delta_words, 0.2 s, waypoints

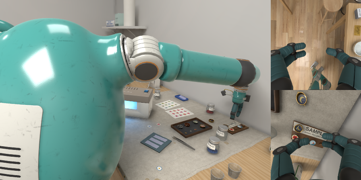R 514 418 779, 0 100 0, 65 0 76, 30, tips 0 -24 130, 12 23 131, -12 23 131. L -573 243 941, -18 91 38, 88 -2 47, 50, tips 0 34 131, 12 -32 132, -12 -33 132. Base. Camera 1226, 0 33 94, 100 -1 0

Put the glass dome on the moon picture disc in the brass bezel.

R right 5 down 10 near 2 cw 2 close 1t500500501i500500500m500500500 L right 0 open 1t500500500i500500500m500500500 B500500500
